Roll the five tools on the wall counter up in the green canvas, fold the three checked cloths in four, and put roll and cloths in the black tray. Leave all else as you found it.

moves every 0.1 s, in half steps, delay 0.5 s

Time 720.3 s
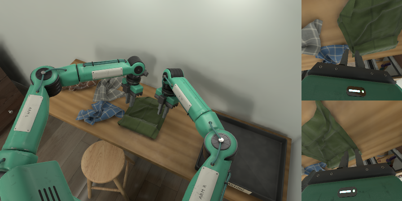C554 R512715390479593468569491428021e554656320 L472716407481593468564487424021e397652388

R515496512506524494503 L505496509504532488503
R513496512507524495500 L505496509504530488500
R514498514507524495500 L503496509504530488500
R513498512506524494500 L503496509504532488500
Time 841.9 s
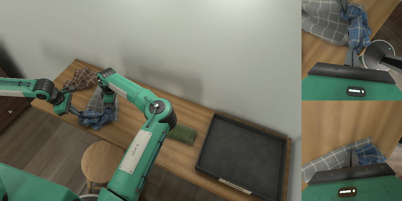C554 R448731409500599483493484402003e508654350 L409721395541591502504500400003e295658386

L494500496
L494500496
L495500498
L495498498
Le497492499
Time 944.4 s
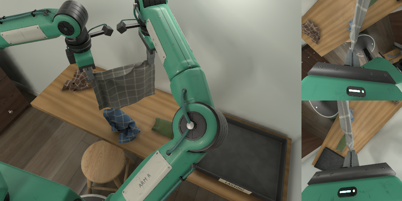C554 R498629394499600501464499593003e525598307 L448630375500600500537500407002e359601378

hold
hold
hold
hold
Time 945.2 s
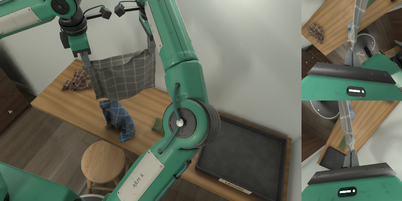C554 R498617393500600500467500595003e520594307 L449617376500600501533501406002e361595372

hold
hold
hold
hold
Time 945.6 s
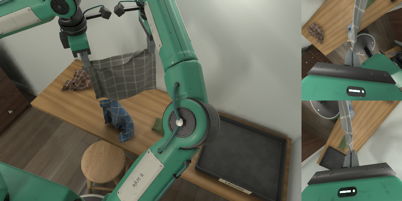C554 R498617393500600500467500595003e520594307 L448617376500600501533501406002e361595372

hold
hold
hold
hold
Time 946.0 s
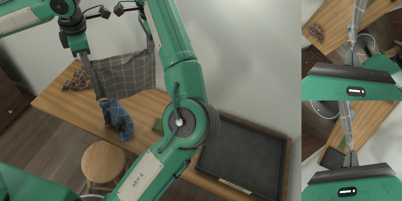C554 R498617393500600500467500595003e520594307 L448617376500600501533501406002e361595372

hold
hold
hold
hold
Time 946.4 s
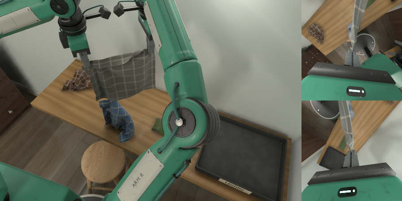C554 R498617393500600500467500595003e520594307 L448617376500600501533501406002e361595372

hold
hold
hold
hold
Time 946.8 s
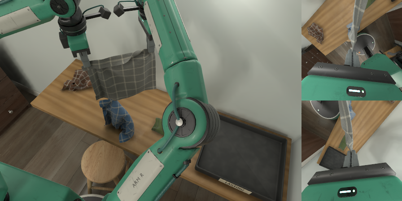C554 R498617393500600500467500595003e520594307 L448617376500600501533501406002e361595372

hold
hold
hold
hold
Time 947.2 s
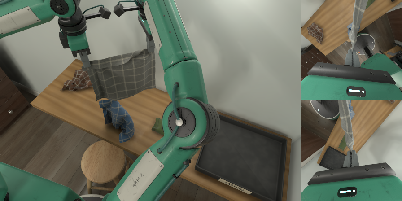C554 R498617393500600500467500595003e520594307 L448617376500600501533501406002e361595372

hold
hold
L497500499
hold
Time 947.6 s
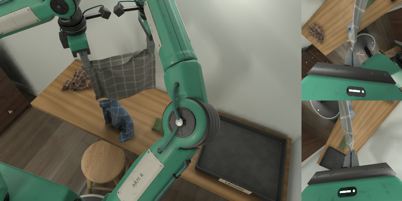C554 R498617393500600500467500595003e520594307 L448617376500600501533501406002e361595372

R497500499e502496506 Le500498506
Re506492504 Le499494509
Re508490504 Le497490510
Re508490504 Le497490510
Re508486504 Le496488512
Re510482503 Le496486512
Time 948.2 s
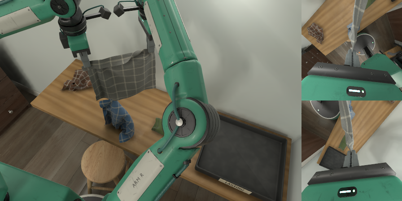C554 R498617393500600500467500595003e520593307 L448618376500600501533501406002e361595372

Re511480502 Le494482513
Re512478504 L497500497e495480515
Re512476504 Le495480515
Re512476504 Le495480517
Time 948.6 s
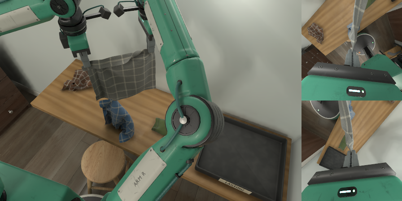C554 R498617393500600500467500595003e521591307 L448617376500600501533501406002e360593373

Re512474504 Le495478517
Re512472504 Le495476515
Re512474504 Le495476515
Re513474506 Le496478514
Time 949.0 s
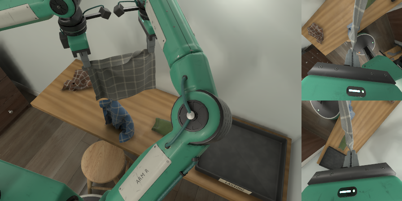C554 R498617393500600500467500595003e524587306 L448618376500600501533501406002e359588376

Re511474507 Le497478516
Re511472507 Le497478516
Re511472507 Le498476513
Re509474507 Le498476513
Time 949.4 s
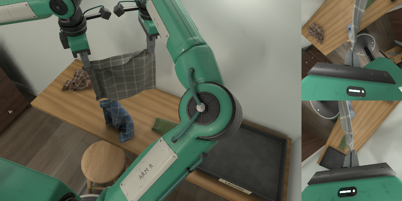C554 R498617393500600500467500595003e527581306 L448618376500600501533501406002e357583378

Re507474508 L497498499e498478513
Re507474508 Le498478513
Re507474508 Le498478513
Re508474510 Le500478513
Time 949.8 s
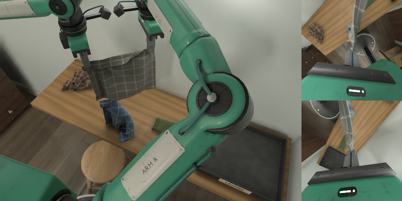C554 R498617393500600500467500595003e530575305 L448618376500600501533501406002e356578381

Re508474510 Le500476513
Re506474511 Le500476511
Re506474511 Le500478511
Re504476511 Le501482510
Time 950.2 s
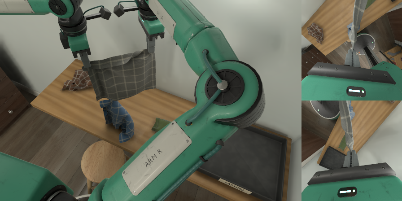C554 R498617393500600500467500595003e532568306 L448618376500600501533501406002e356572383

Re503482509 Le501484508
Re501486510 L497496499e500488506
Re501488508 Le500492506
R497496499
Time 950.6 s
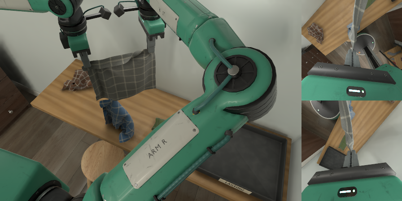C554 R498617393500600500468500595003e535561306 L448618376500600501533501406002e356565386

Re499494509 Le501496504
hold
L497496497
hold
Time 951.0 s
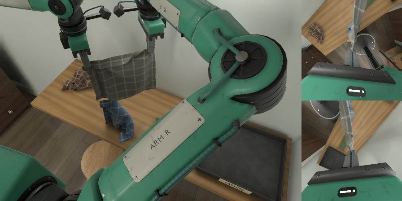C554 R498617393500600500468500595003e536558307 L448618376500600501533501406002e356562387

hold
hold
hold
hold
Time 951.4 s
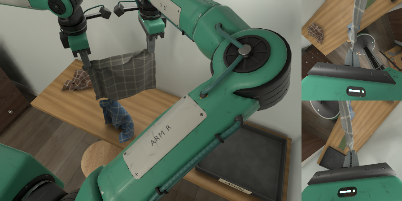C554 R498617393500600500468500595003e536556307 L448617376500600501533501406002e356561387

hold
hold
R486482503500498500500 L486484503497500499500
R474466509 L473468507497498499500
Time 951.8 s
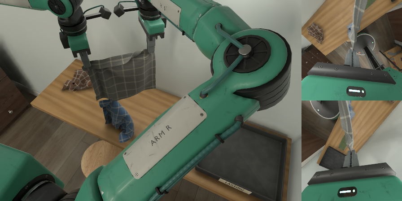C554 R498617393500600500468500595003e536556307 L448618376500600501533501406002e356561387

R456446520499496498500 L458448515499496498500
R445438526499494498500 L449438518500496500500e455478492
R440440529500494500500 L443442520500496500500
R441454531500496500500 L443454520500494500500
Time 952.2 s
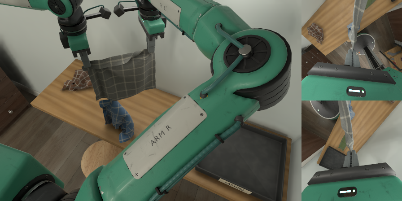C554 R498617393500600500468500595003e536556307 L448618376500600501533501406002e356561387

R440474534500494500500 L444474522500494500500
R440488534500492500500 L443488524500494500500
R436496535500492500500 L441498525500492500500e447510500
R434498536502492499500 L441500525501492502500e448508497
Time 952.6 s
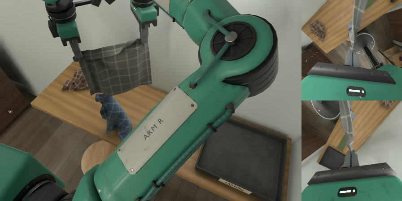C554 R489606398500600500464500593003e527551313 L440607379500600499535499406002e345557386

R432498535502492499500 L438498524501492502500e447508495
R433498534502492499500 L438498524500492500500
R432498536500492500500 L439498526500492500500
R432498541500492500500 L440498528500492500500
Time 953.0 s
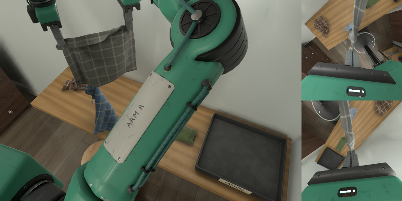C554 R477601405500600499460501591003e517550323 L428602384501600499540499408002e333558386

R430500542500492500500 L438498528500492500500
R428500542500492500500 L435498527500490500500e447514489
R428498542503492501500 L435498527500490500500e449514486
R427498540503492501500 L435498527501492502500e451516487
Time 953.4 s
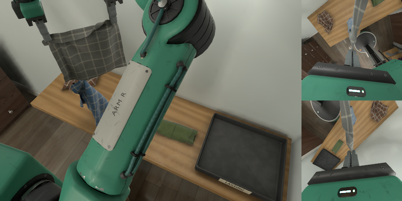C554 R463601413501600500454500589003e506551332 L415602390501600499545499411002e321560385

R433496538502492499500 L441498525501492502500e456518490
R442498533500492500500 L450498522500494500500e463516490
R458498525 L461498516500496500500
R472500516 L474498511501496502500
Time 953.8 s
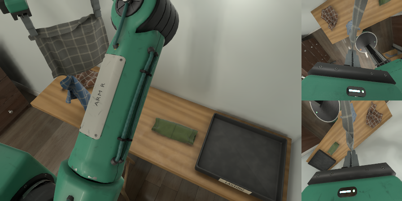C554 R450602421501600499450501586003e494553339 L404603396501600499550499413002e312563383

R487498505502498499500 L491496503
hold
hold
L502498495
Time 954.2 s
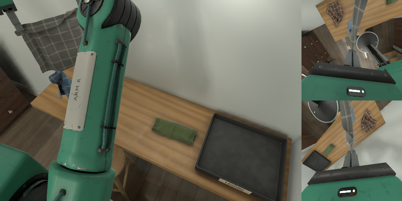C554 R434602431500600499444501583003e474560348 L390603403501600499555499416002e301566379

hold
hold
R503498497
R506498494 L505498496
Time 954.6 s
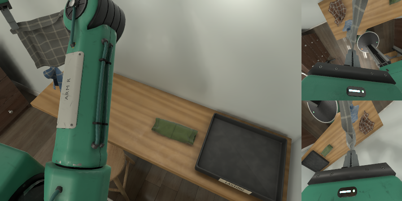C554 R430602433501600500443501583003e471561349 L387603404500600499556499417002e300567379

R506498494
hold
hold
hold
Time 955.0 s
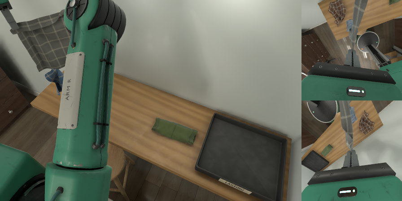C554 R431602433501600500443500583003e471561349 L387603404500600499556499417002e300567379

hold
hold
hold
R502510495 L502508495
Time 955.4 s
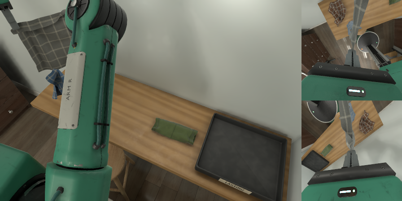C554 R431602433500600500444500583003e471561349 L388603404500600499556499417002e300567379

R503524497500498500500 L504522494500498500500
R505540496 L506538494500496500500
R508550497500496500500 L508550493500496500500
R508554497501494502500 L512554492500496500500e499518509
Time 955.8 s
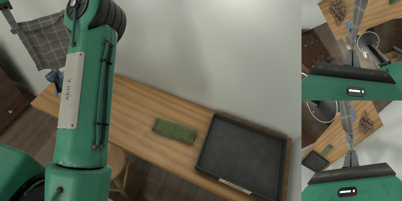C554 R431602433501600500444500583003e471561349 L387603404500600499556499417002e300567379

R509552497501494502500 L516552490500494500500e503514509
R513550495500492500500 L523548486502490499500e510512511
R517548494500490500500 L528550482502488499500e518514515
R521548495500488500500 L533546478500488500500e525510517
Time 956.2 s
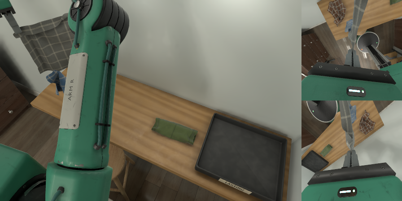C554 R431606433501600500443501582003e473562350 L388607403500600499557499418002e300568380

R527548493500486500500 L540546475500488500500e533508520
R531548491500486500500 L548546473500486500500e538508523
R534546488500486500500 L553546469499486498500e544508523
R536546487500488500500 L555546468499486498500e550506523
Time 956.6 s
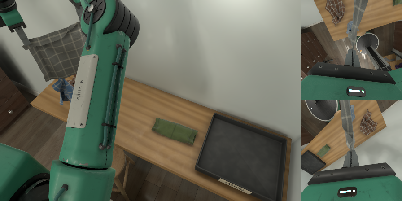C554 R433619433500600500438500579003e479567351 L392620402500600500562500421002e301572382

R534544488500488500500 L555544468500488500500
R535544486500486500500 L554544466500488500500
R535544486500486500500e528516496 L553544469500488500500
R533544486500488500500 L551542469500488500500
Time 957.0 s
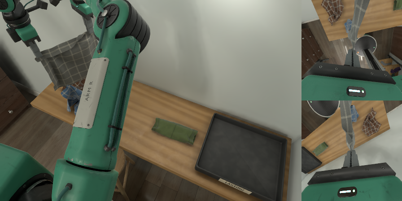C554 R438628433500600500432501573003e484569351 L399629398500600500568500427002e306573386

R531544485502488499500 L549544470500488500500
R530544483500490500500 L546544473499488498500
R530542483500492500500 L544542474499490498500
R528544484500490500500 L544542474500490500500e553510511
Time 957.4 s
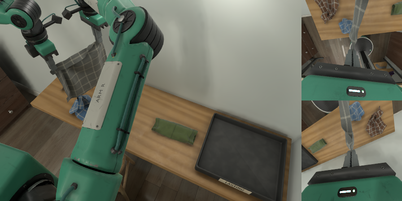C554 R445638431500600499425501566003e492573350 L410639392500600499575500433002e317574390

R528542484500490500500 L544542474500492500500
R530542483500492500500 L544542474500492500500
R532542482500492500500 L542542475500492500500
R530542483500490500500 L542542475500490500500
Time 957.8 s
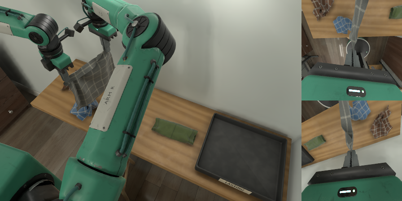C554 R452648428500600500420501560003e499575349 L420649386500600499580499440002e329577394

R528540484500490500500 L543540477502490499500
R526536484500492500500 L539536478502492499500
R523530486500494500500 L531530481499494498500
R517522488 L524522483499494498500
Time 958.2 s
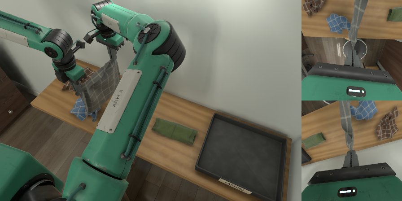C554 R458658425500600500416501555003e505579348 L429658381500600499584499445002e340579396

R510514492502496499500 L515514488
R504506494 L506506494
hold
hold
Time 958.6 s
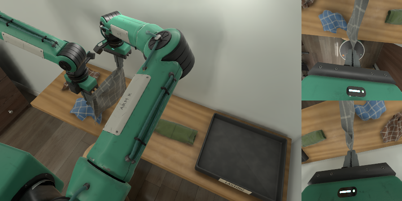C554 R464666423500600500413500549003e510583346 L438667377500600500587500451002e352584397

hold
hold
R499498498
R497498499
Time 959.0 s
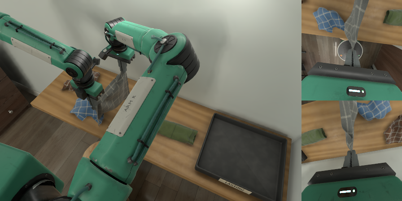C554 R467670421500600500411500546003e513585345 L442671374500600499588499453002e356586397

R497498499
hold
hold
hold
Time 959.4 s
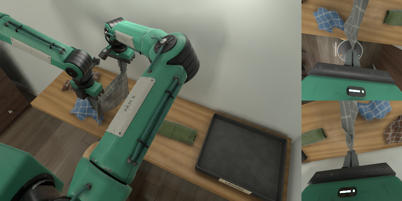C554 R467670421500600500411500546003e513585345 L442671375501600499588499453002e356586397

hold
hold
hold
R506506494 L508508493500498500500e516502498
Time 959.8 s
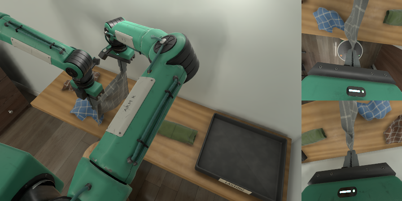C554 R467670421500600500411500546003e513585345 L442671374501600499588499453002e356586397

R516516490 L518518490
R529528486 L531528485
R536534483500498500500 L538534482500498500500
R540538480 L541538479
R538538480500498500500 L541538479
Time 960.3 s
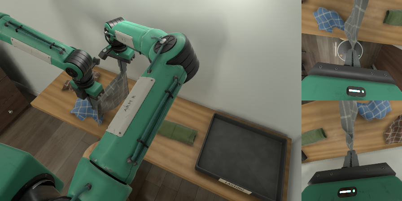C554 R467670421500600500411500546003e513585345 L442671375501600499588499453002e356586397

R536538481500498500500 L539538478502498499500
R534536482 L537536479
R536536481500498500500 L538536480500498500500e547526488
R535538479e514518493 L538536480499498498500
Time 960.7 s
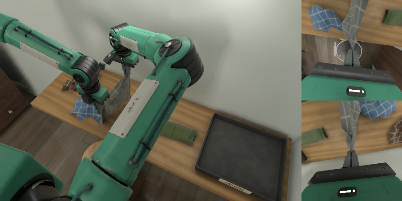C554 R473677419500600500411500546003e518588343 L449677372500600499589499454002e366591396

R535538479500498500500 L538538480
R534534482 L538536480500498500500
R536538481 L535538479
R536536481 L535536479
